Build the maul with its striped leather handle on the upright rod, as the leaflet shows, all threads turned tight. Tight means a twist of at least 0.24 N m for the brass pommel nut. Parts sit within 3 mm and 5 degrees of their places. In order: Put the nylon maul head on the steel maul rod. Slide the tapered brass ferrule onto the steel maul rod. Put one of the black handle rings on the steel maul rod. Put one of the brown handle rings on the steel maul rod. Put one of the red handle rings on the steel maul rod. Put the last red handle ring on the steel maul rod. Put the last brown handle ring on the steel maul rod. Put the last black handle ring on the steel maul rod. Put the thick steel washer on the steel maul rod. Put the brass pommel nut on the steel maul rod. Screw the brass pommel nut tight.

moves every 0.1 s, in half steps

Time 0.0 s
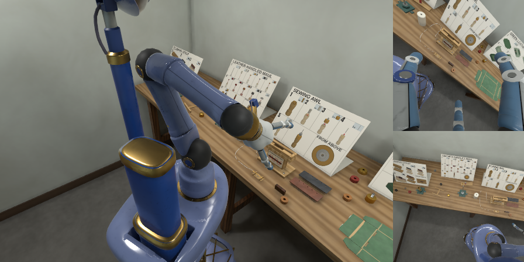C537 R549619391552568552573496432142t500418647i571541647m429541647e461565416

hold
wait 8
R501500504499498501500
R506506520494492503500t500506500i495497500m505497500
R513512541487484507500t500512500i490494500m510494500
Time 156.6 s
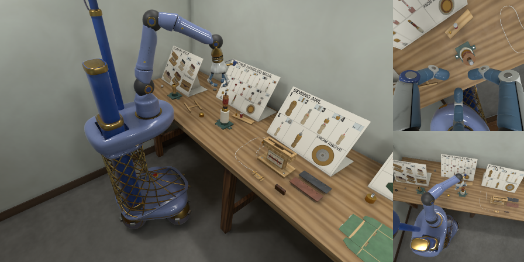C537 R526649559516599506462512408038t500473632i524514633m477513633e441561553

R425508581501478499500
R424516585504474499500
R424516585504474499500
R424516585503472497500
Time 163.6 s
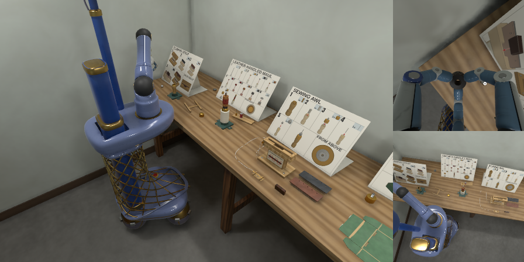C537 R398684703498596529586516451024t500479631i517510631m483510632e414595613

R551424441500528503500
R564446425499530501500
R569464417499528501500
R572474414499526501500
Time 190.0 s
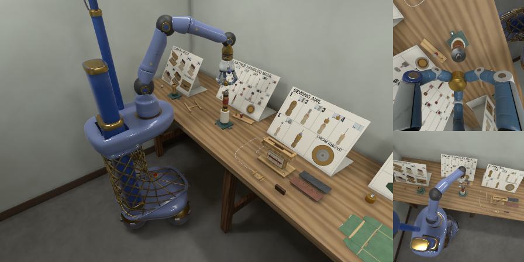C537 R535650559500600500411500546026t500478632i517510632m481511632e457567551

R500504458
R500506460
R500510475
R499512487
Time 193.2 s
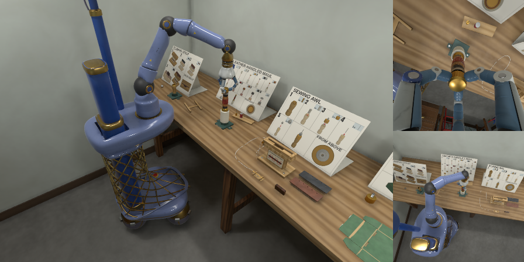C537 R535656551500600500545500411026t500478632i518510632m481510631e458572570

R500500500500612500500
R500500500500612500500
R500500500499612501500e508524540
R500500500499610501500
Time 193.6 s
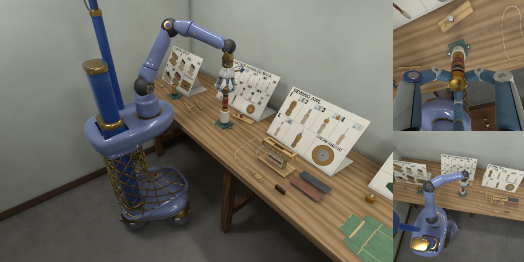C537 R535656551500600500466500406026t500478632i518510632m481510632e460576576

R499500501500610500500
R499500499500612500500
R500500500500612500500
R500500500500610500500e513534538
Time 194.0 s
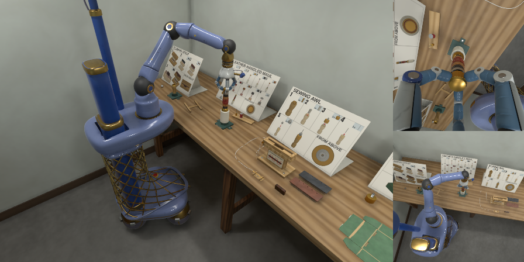C537 R535656551500600500408500460026t500478632i518510632m481510632e461581584

R500500500500604500500
R500500500500566500500
R500500500500526500500
hold
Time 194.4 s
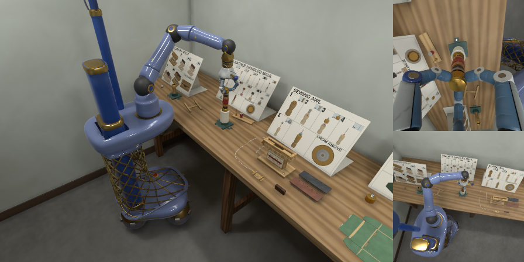C537 R534656551501600500400500509026t500478632i518510632m481510632e463585589

hold
R500500500499494501500t500506497i492495496m508493495
R500500500500490500500t500502499i497498499m503498498
R500500500500478500500t500499500i501500500m500501500
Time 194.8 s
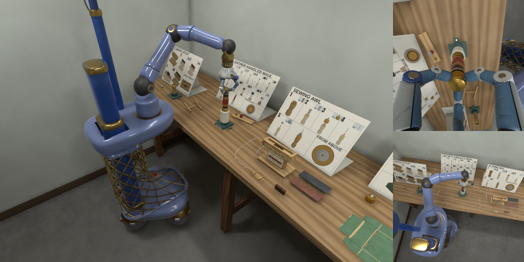C537 R534656551500600500400500506026t500478632i517510632m481510632e463585588

R500502500500464500500t500499500m499501500
R500502500500440500500t500498500i502501500m499501500
R500500500500416500500t500498500i502501500m498501500
R499500499500400500500t500496500i504502500m496502500
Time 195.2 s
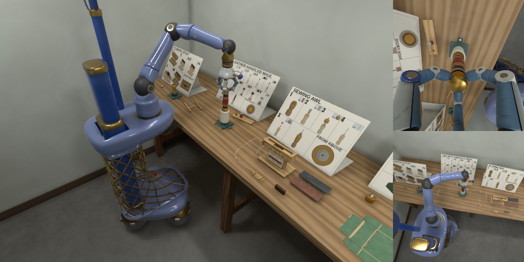C537 R534656551500600500407500464031t500475632i520511632m479511632e461581584

R500500500500392500500t500496500m497502500
R500500500500390500500t500498500i503502500
R501498499500390500500e494480469
R500498500500390500500i501501500
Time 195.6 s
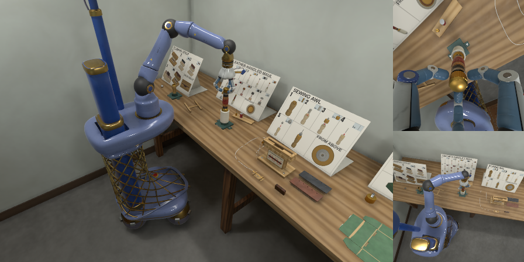C537 R534657551500600500460500408038t500472632i523513632m476513632e460576577

R500500500500388500500
R500500500501388499500
R500498500501388499500
R500498500500390500500m500501501
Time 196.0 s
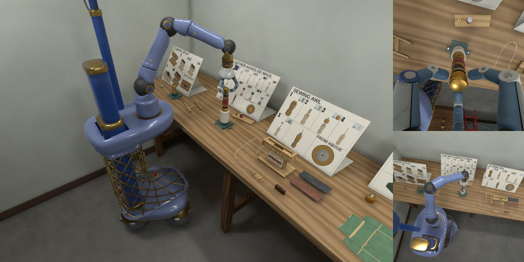C537 R535656551501600500539500408039t500472632i524514633m476513632e458572570

R500500500500390500500
R500500500500390500500e499492479
R499500499500388500500
R499500501500388500500
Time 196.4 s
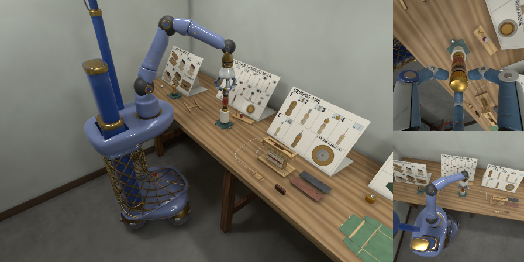C537 R535656551501600500594499465039t500472632i524514633m476514633e458570564

R500500500501390501500
R500500500501390501500
R500498500500388500500
R500498500500388500500
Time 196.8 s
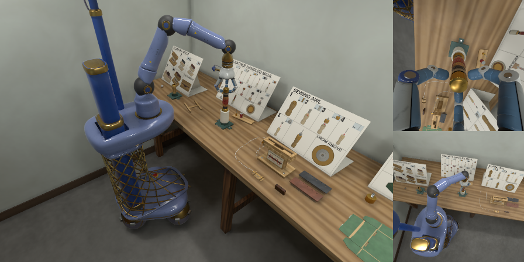C537 R535656551500600500590500544039t500472632i524514633m476514633e458568559

R500500500500390500500
R500500500501390499500
R500500500501388499500
R499500499500388500500
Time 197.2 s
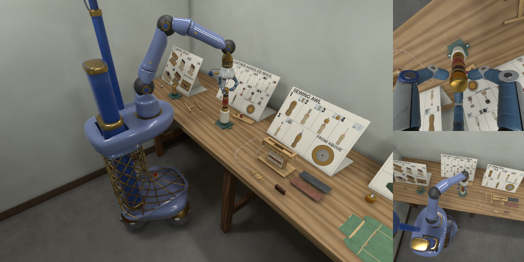C537 R535656551501600500530499595039t500472632i524514633m476514633e457568555

R500500500500390500500e501500490
R500498500500390500500
R499500501500388500500
R499500499500388500500
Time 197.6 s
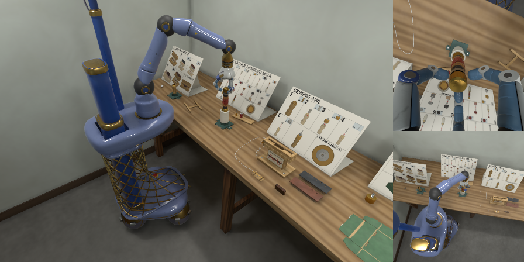C537 R534656551500600500451500587039t500472632i524514633m476514633e458567552

R500500500501396499500
R500498500501434499500
R500500500500476500500
R500500500
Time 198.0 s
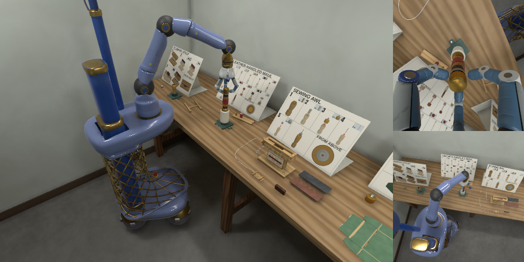C537 R534656551500600500415500553039t500472632i524514633m476514633e458567550

hold
Rt500503501i498499500m503498500
Rt500505501i496497500m504497500
R501500501500502500500t500505500m505497500
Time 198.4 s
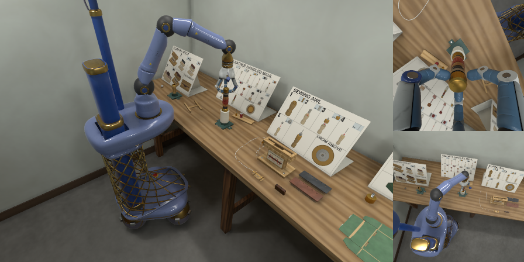C537 R535656551500600500416500554033t500476633i521512633m479512633e458567550

R501500501500508500500t500504500i496498500
R501500501500516500500t500500499i498499499m503498498
R500500500500532500500t500507495i489494493m512493492
R500500500500550500500t500514491i480489485m520488484
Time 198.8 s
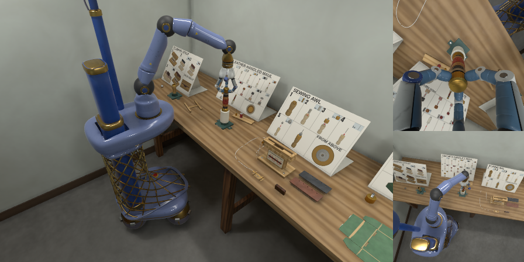C537 R535657551500600500426500567027t500478632i519510632m482511632e458567550

R501498499500576500500t500515490i479489483m520488483
R500498500500596500500t500513492i481491486m518489486
R500498500500606500500t500512493i483492488m516489488
R500498500499608501500t500510494i485493490m514490489
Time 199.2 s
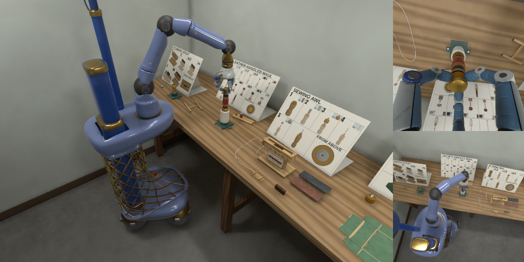C537 R535657551501600500486500599026t500478632i519510631m482511632e458567553

R500498500499610501500t500509495i486493491m513491491e501504524
R500498500500610500500t500508495i487494492m512492492
R499498499500608500500t500507496i488495493m511492493
R499498499501608501500i489495493m510493493
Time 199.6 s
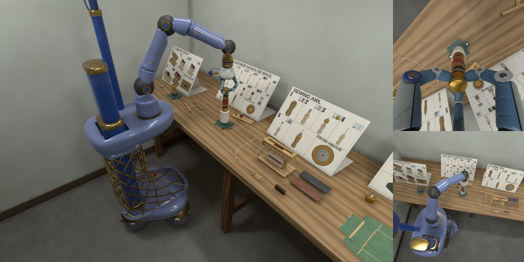C537 R535657551501600500561500579026t500478632i519510631m482511632e458568557

R500498500501608501500t500506496i490496494m509493493
R500498500500608500500m509493494
R500498500500608500500
R500498500500608500500
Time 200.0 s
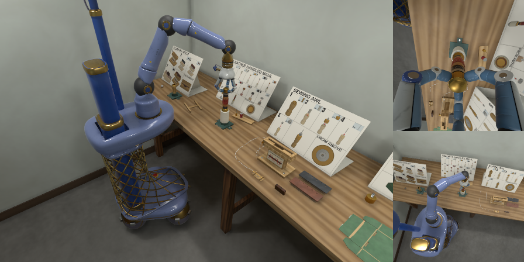C537 R535657551500600500599499513026t500478632i519510631m482510632e458569560

R500498500500608500500e503508528
R500498500499610501500m508494494
R500498500499610501500
R499498499500608500500
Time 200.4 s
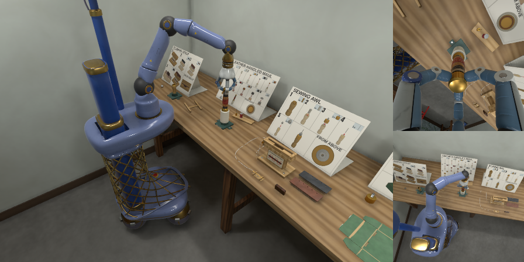C537 R535657551500600500578500438026t500478632i518510631m482510632e459571566

R499498499499608499500m509493494
R500498500500608500500
R500498500500608500500e504516533
R500498500500608500500
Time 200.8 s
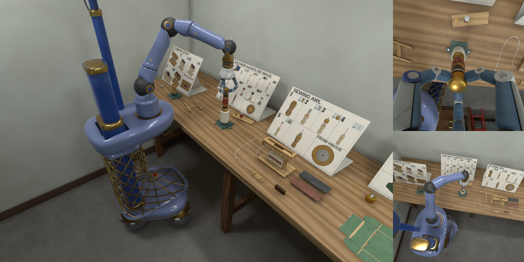C537 R535657551500600500511500401026t500478632i518510631m482510632e459573572

R500498500499608499500
R499498499500608500500
R499498499499608501500
R500498500499608501500
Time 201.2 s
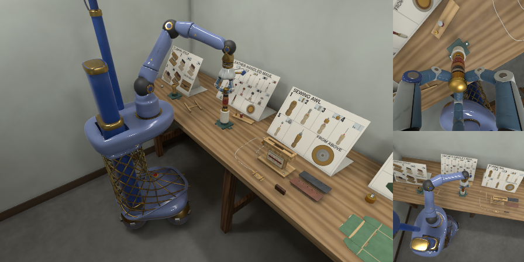C537 R535657551500600500437500422026t500478632i518510631m482510632e460577578

R500498500499608499500e508528540
R500498500500608500500
R500498500500608500500
R500498500499602501500
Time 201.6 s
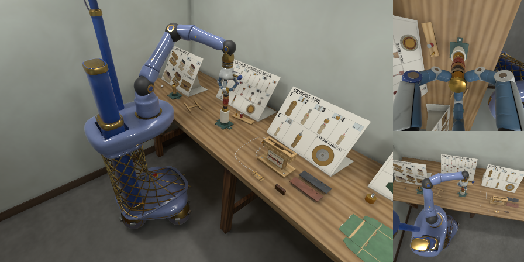C537 R535657551500600501401500489026t500478632i518510631m482510632e462583586

R499498499499566501500
hold
hold
R500496500
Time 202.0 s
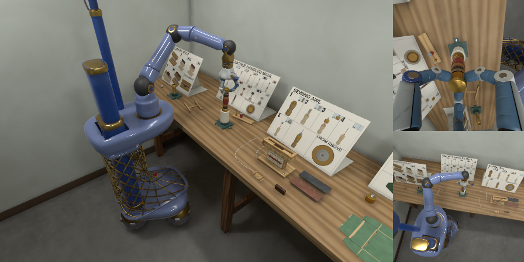C537 R535657551500600500400500509027t500478632i518510631m482510632e463586588

Rt500505497i493497496m507495495
R500498500500496500500t500502499i497499499m503498499
R500498500500490500500t500499500i501500500m499500500
R500498500500480500500t500498500i501501500m499501500
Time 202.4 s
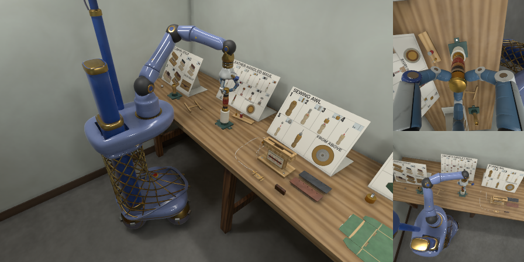C537 R535657551500600500400500504029t500477632i519510632m480511633e463585588

R500498500500464500500t500498500i502501500m499501500
R499498499500440500500t500498500i502501500m499501500
R500498500500416500500t500497500i503502500m497502500e493480479
R500500500500400500500
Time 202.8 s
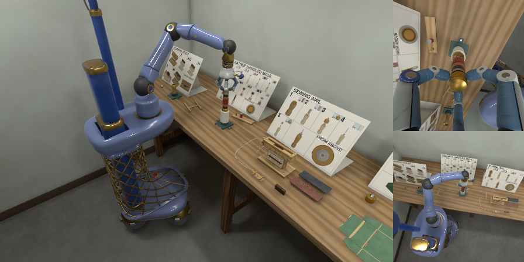C537 R535657551500600500410500456035t500474632i522512632m478512633e462582584

R500500500500392500500m497502499
R499500499501390499500t500499500
R500498500501388499500i501501500m499501500
R500498500500388500500
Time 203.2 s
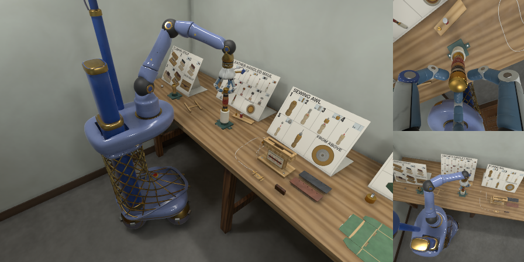C537 R535657551500600500470500405038t500473632i523513632m476514632e460576577

R500500500500390500500t500500501e494484472
R500500500500390500500
R499500501500388500500
R500498500500388500500
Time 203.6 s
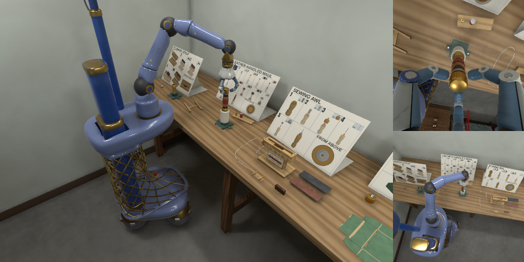C537 R535657551500600499548499412039t500473633i524514632m476514632e459573570

R500498500501390501500
R500500500501390501500
R500500500501388499500
R500500500501388499500
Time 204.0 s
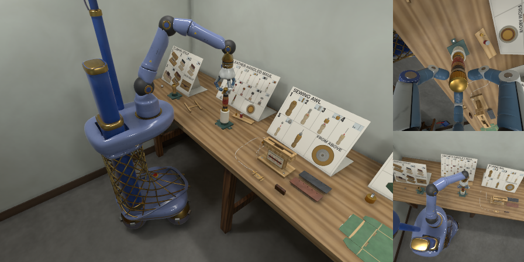C537 R535657551501600500597499475039t500473633i524514632m476514632e458570564

R500498500500390500500
R500500500500390500500e501496484
R500500500500388500500
R500500500500388500500
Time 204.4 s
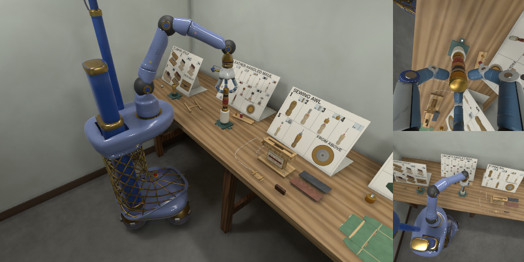C537 R535657551501600500585499553039t500473633i524514632m476514632e458569560

R500500500500390500500
R500500500500390500500
R500498500500388500500
R499498499500388500500
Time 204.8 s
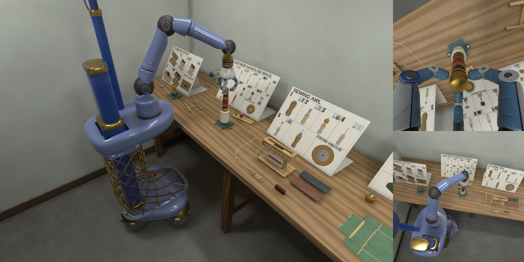C537 R535657551501600500520500598039t500473633i524514632m476514632e458568555

R499500499501390501500
R499500501501390501500
R501500501501388499500
R500500500501388499500
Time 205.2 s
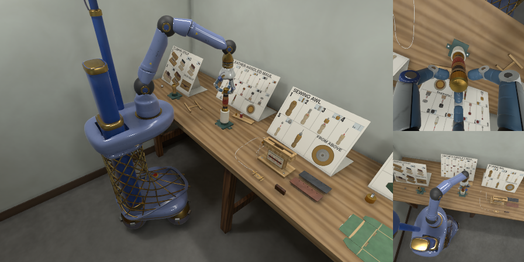C537 R535657551500600501442500582039t500473633i524514632m476514632e458567551

R499500499500396500500e499500493
R500498500500434500500
R500498503500474500500
hold
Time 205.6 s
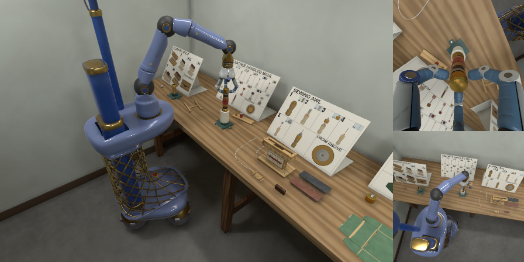C537 R535657551500600500415500553039t500473633i524514632m476514632e458568550

hold
R500500500500502500500t500503500i498499500m502499500
R500500500500504500500t500505500i496498500m504498500
R500500500500508500500t500505500m504498500
R500500500500516500500i496498500m504498500
